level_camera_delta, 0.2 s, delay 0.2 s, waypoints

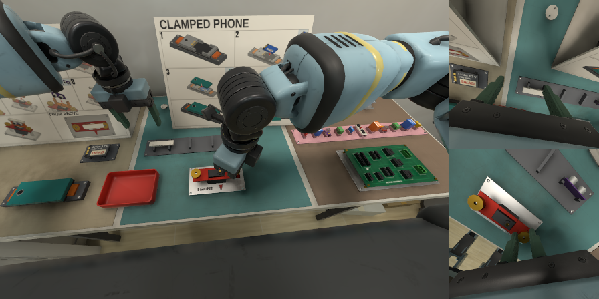R 27 352 178, -1 100 0, 53 0 85, 22. L -239 330 317, 0 100 0, 100 0 9, 80. Base. Camera 406, 0 83 56, 100 0 0

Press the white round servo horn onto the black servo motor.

R502500499499559499478 L500499501499501500500 B500500500
